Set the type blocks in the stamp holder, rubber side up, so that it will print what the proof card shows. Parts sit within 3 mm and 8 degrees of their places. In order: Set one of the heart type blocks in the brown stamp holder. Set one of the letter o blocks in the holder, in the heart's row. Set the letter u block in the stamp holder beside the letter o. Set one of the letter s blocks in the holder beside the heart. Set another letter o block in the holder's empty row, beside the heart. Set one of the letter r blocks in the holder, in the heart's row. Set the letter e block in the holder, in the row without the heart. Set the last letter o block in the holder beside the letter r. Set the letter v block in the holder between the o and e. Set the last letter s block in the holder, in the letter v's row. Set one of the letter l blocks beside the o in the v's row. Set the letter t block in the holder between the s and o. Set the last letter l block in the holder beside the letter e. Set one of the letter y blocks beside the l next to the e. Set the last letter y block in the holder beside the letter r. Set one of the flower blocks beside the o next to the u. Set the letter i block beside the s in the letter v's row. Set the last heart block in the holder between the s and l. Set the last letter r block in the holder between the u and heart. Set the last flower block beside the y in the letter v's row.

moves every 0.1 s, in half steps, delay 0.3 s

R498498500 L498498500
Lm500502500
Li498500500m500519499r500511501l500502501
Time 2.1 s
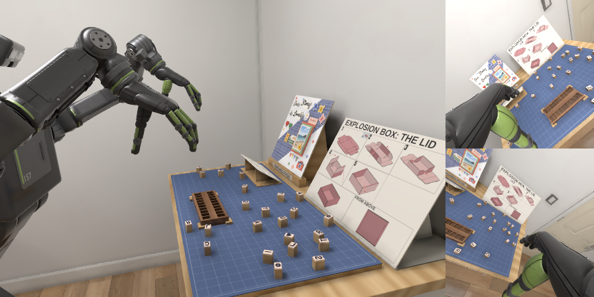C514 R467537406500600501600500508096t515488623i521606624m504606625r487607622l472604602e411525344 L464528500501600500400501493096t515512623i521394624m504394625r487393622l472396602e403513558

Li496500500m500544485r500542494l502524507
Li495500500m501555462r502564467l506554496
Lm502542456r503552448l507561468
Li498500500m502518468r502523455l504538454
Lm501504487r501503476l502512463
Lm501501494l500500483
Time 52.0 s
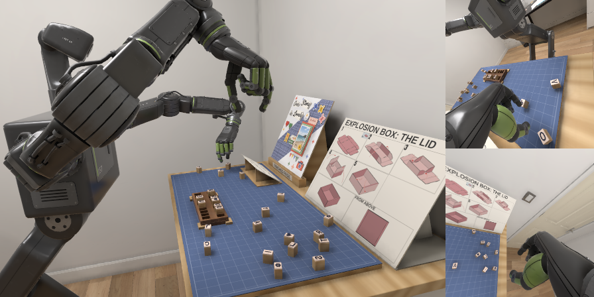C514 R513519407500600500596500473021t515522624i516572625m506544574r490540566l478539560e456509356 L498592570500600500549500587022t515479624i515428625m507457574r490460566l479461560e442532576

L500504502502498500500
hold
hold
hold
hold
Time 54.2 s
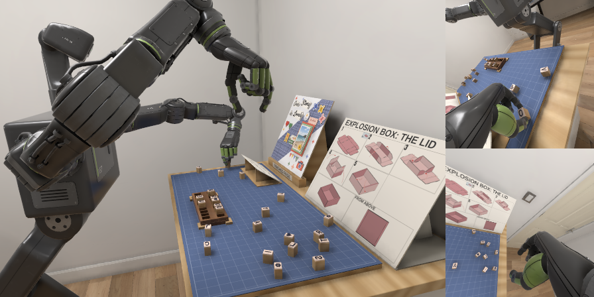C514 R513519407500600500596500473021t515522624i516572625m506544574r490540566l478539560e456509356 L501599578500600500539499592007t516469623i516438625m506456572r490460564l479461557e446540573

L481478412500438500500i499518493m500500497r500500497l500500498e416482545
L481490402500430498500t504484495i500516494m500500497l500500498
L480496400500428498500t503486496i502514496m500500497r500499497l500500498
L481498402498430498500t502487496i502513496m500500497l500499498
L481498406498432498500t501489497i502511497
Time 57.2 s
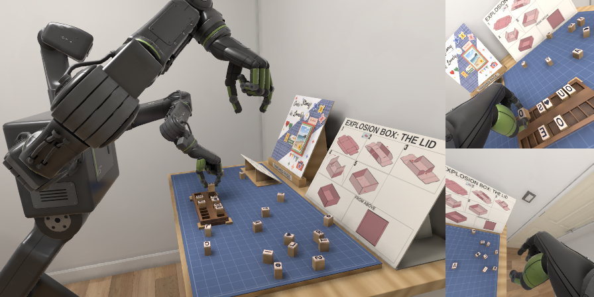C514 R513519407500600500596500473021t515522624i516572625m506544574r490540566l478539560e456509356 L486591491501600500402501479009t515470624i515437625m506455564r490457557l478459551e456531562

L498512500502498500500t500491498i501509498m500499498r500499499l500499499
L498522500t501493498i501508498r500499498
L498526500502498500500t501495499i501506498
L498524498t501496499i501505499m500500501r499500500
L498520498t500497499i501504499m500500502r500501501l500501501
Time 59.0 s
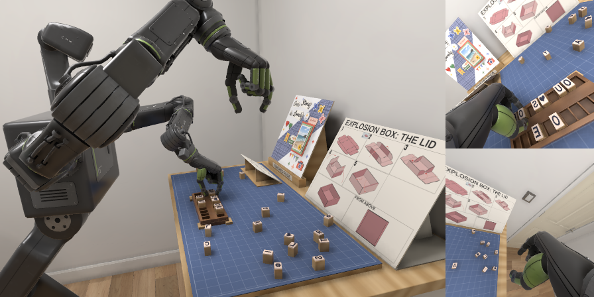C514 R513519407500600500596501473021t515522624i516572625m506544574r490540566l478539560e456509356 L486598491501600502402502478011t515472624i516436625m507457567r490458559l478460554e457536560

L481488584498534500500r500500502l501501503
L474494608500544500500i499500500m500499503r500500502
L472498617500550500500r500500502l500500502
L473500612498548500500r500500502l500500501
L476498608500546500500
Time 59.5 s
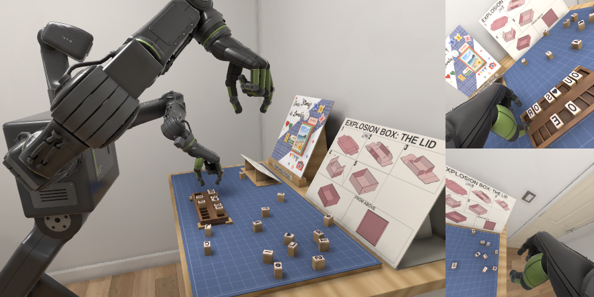C514 R514519407500600501596501473021t515522624i516572625m506544574r490540566l478539560e456509356 L484592502501600501400501493021t515479624i516428625m507457572r490458562l479461558e443533575

L479496601500544500500m499500501r500501501
L481496598500544500500r500501501
L481498598500544500500m500500501
L479500599500544500500r500501501
L477498601502546500500e458514493
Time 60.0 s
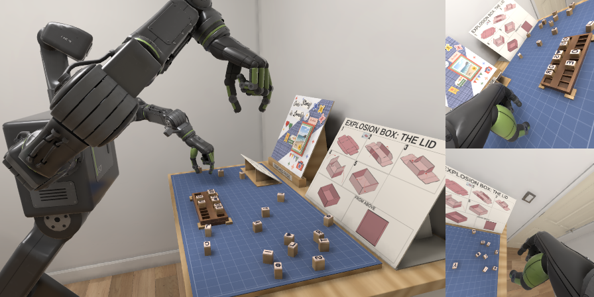C514 R513519407500600500596500473021t515522624i516572625m506544574r490540566l478539560e456509356 L477592532501600500407501536022t515479624i515428625m506457574r490459565l478461559e398539593

L476498604502548500500e477512497
L477502599500546500500e493508497
L482512576500536500500
L489520545502524500500
L494516520502512502500
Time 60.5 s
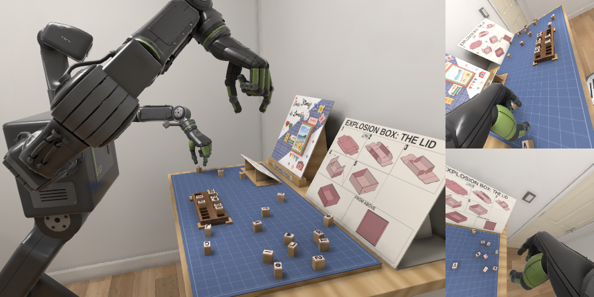C514 R513519407500600500596500473021t515522624i516572625m506544574r490540566l478539560e457509356 L471592560501600500429501570022t515479624i515428625m507457574r490460566l478461559e382543592

hold
hold
hold
hold
hold
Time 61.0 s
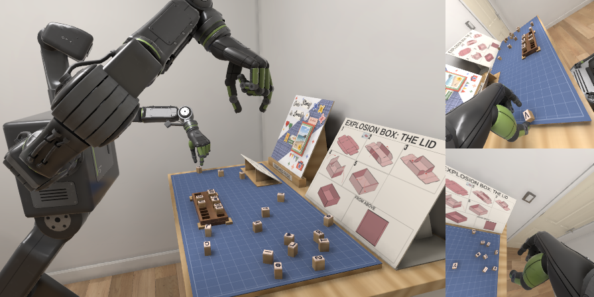C514 R513519407500600500596500473021t515522624i516572625m506544574r490540566l478539560e457509356 L469596572500600500444500583022t515479624i515428625m507457574r490460566l478461559e383543592

L499496496
hold
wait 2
L497512497t500495500i500505500
L498526498
L498528498i500506500
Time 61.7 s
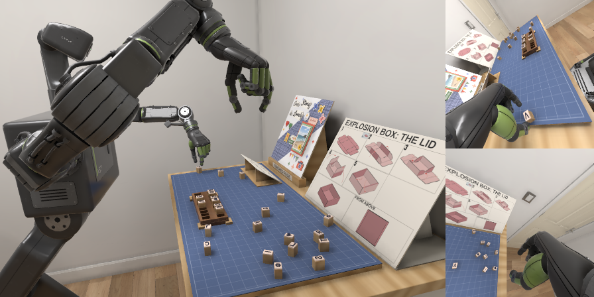C514 R513519407500600500596500473021t515522624i516572625m506544574r490540566l478539560e457509356 L469596572500600500444500583022t515479624i515428625m507457574r490460566l478461559e383543592

L498520498t500496500i500506500
L498510498
Lt500496500
Lt501498500i501504499
L497494497t501492498i502510497m500500498r500499498l500500499
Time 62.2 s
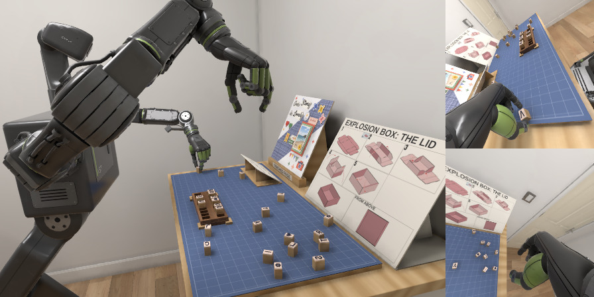C514 R513519407500600500596500473021t515522624i516572625m506544574r490540566l478539560e457509356 L469601571500600500444500583013t515474624i515434626m507457574r490460566l478461559e384543592

L498476492500504500500t501486496i502516495m500500497r500500497l501500497
L500454482500510500500t501487496i502513496m500500497r500500497
L504444444500532500500m500500497r500500497l501499497
L508448406500556500500t501490497i502510497m500500497r500500497l501499497
L510468379500572500500t501491498m500500497r500500497
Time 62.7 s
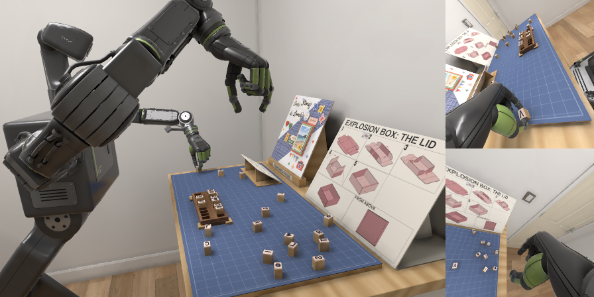C514 R513519407500600500596500473021t515522624i516572625m506544574r490540566l478539560e457509356 L468600571500600500445500583008t515471624i516438625m507457573r490460564l479461558e384543592

L510488367500580500500t501492498i501509498m500500497r500500497l500500498
L511498364500582500500i501508498m500500497r500499497l500500498e629466480
L511498364500582500500t501492498m500500497l500500498e640462465
L509496365500582500500t500494499i500506498m500500497l500499498
L507498363498582500500t500496499i500504499m500499498r499499499l500499499
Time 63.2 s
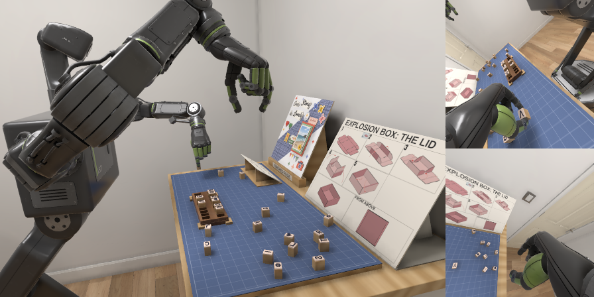C514 R513519407500600500596500473021t515522624i516572625m506544574r490540566l478539560e457509356 L471590546501600500494500600008t515471624i516439625m507456568r490460560l479460554e402538592

L509498363498582500500t501497499i500503499m500499500r499499500l500499501e644484409
L509498363500582500500i500502499m500500502r500499502l500500502e641486385
L509498365500582498500t500498500m500501503r500500503l500501503e627492368
L509498371498578500500t500495499i500505499e607502360
L504500399498560500500t500491498i501509498r499500500l501500500e573506384
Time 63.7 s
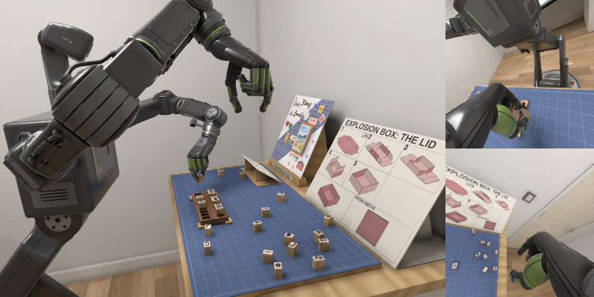C514 R513519407500600500596500473021t515522624i516572625m506544574r490540566l478539560e457509356 L474590510500600500566499575010t515472624i515438625m507456565r490459557l479459552e441531576

L502502434500538498500t501489497i502510497m500499498r500499498l501499498e542504419
L500502471500518498500t501491498i501509497
Lt501493498i501508498m500500497r500499497l500499498
Lt501493499i501506499m500500498
Lt501494499
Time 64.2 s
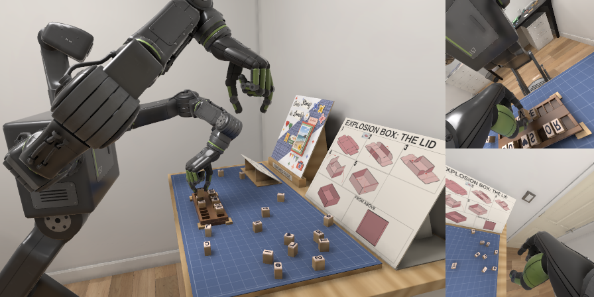C514 R514519406500600501596501473021t515522624i516572625m506544574r490540566l478539560e456509356 L477591480501600501597499523008t515471624i515438625m507456567r490458560l479459554e466530545

L498498500m499499500
Lt500496499i500505499m499500502r500501501l500501501
Lt500497499i500503499m500500503r500501502l501501502
L497498505t500498500m500501504r500501503l501501503
Lt500498500i500502499m500500504r500501503l501501503
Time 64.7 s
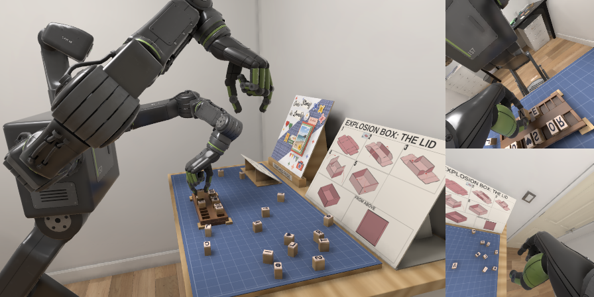C514 R513519407500600500596500473021t515522624i516572625m506544574r490540566l478539560e456509356 L477591479501600500598499521009t515471624i516438626m507456564r490457557l478458552e466531544

Lt500499500r500501503l500501503
Lm500500503r500501503
Li500502500l500500502
L498506500m500500502r500500502
L496518501m500500502
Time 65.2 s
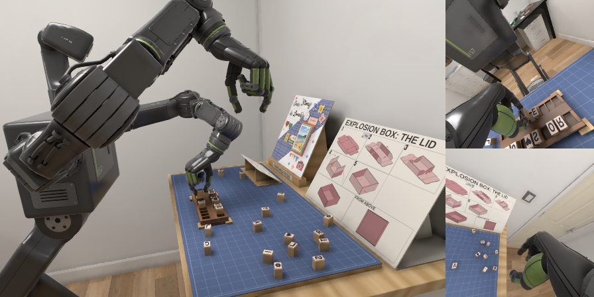C514 R513519407500600501596500473021t515522624i516572625m506544574r490540566l478539560e456509356 L477591479501600500598499521010t515472625i515437625m506456569r490459561l479460555e466531544

L496526501
L496526501r500500501l501500501
L496522501
L498518502
L498512502t500499500
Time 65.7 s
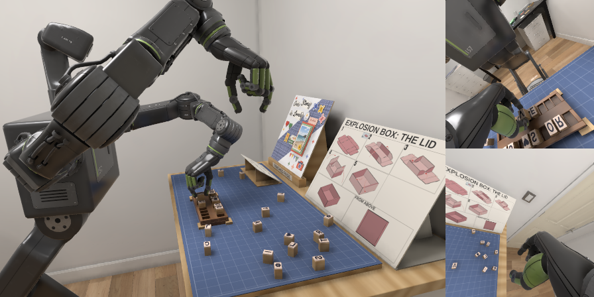C514 R513519407500600501596500473021t515522624i516572625m506544574r490540566l478539560e456509356 L477595479501600500598499521010t515472625i515437626m507456572r490459564l478460557e467533544

Lm500500501
hold
Li500501499
hold
R502508502 Lt500499500
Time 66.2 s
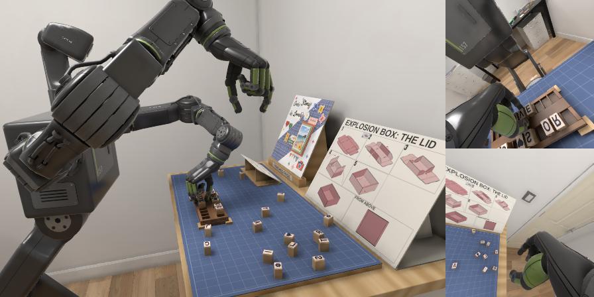C514 R513519407500600501596500473021t515522624i516572625m506544574r490540566l478539560e456509356 L477599479501600500598499521010t515473625i515438626m507457573r490459564l479460558e467535544

R510526498500496498500e494504489 L498496500t500499500i500500501
R525554494500492498500e492516481 L498492500t500502500i500498501
R539584490500490500500 L498484500t500505500i499496500e500488498
R548608487500488500500 L498474502500498500500t500509499i500490499e498480500
R550612487500486498500 L498466502t500505500r500500501l500500501
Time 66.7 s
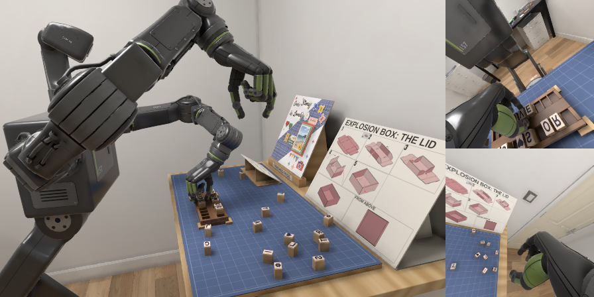C514 R515523407500600500597500475021t515522624i516572625m506544574r490540566l478539560e456509355 L477599479501600500598499521011t515473625i515437626m507456573r490459564l479460558e467535544

R551612489500486498500 L500452518500490500500i500494500m500500501
R551614489500486500500 L504438546500476500500t500499500r500500501
R549614489500486500500 L506438576500458500500e450472582
R549612489500486498500 L510454602500444500500e432482601
R551612489500486498500 L511472616500436500500e417492606
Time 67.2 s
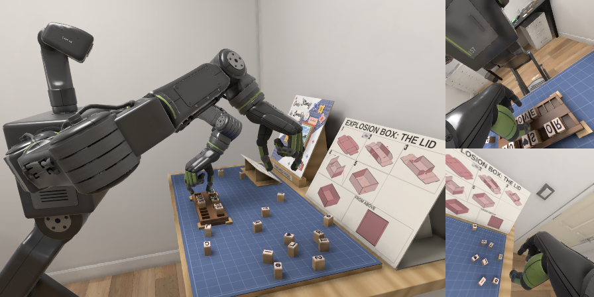C514 R529553403500600500599500487021t515522624i516572625m506544574r490540566l478539560e456523349 L477589482501600500596499527023t515480625i515427625m507456574r490459565l479461559e465530546

R551612489500486498500 L512488620500432500500e411504597
R543602491500488498500 L511496618500432500500e406510586
R529586492500492498500 L513498618500432500500e409516571
R515558495 L513498616500434500500e410514558
R504526499 L511498614500436500500e416516547
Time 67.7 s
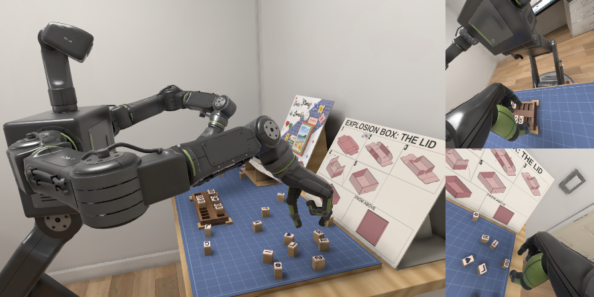C514 R543584400499600500600501500021t515522624i516572625m506544574r490540566l478539560e459536349 L480581511501600500567499574022t515479624i515427626m507456574r490459566l479461559e446527572

L509498596502446500500e433514533
L507498568502462500500e457506518
R500498498 L504498536500478500500e477504509
hold
L500498500
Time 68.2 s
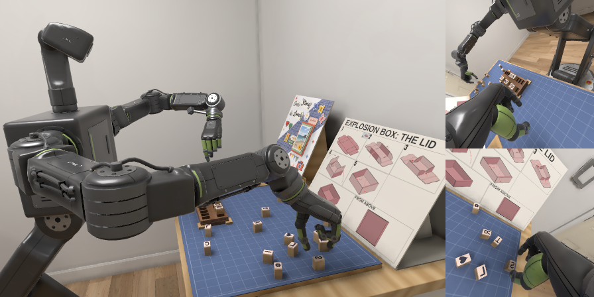C514 R546595399500600500600500503021t515522624i516572625m506544574r490540566l478539560e461541351 L483581540501600500516500599022t515479624i515427626m507456574r490459566l479461559e422531587

hold
hold
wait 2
R497496497 L497496497
hold
hold
